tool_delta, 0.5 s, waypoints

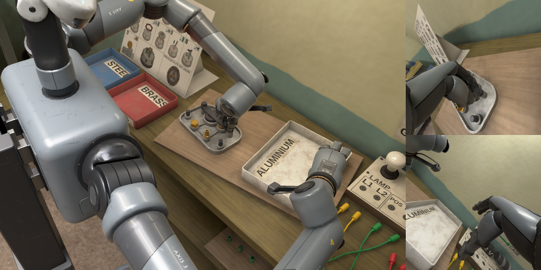R 308 774 632, 31 85 42, 37 -52 77, 96, tips 17 -13 122, 29 106 123, 6 107 125, -18 107 121. L 99 897 915, -1 100 1, 18 1 -98, 4, tips 16 -34 123, 25 -60 126, 6 -49 122, -14 -42 57. Camera 969, 1 72 70, 100 -2 0

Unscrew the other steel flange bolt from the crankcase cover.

R500500500t500500500i500500500m500500500r500500500 L502502499499499380496t505486495i499513495m500501499r500501501
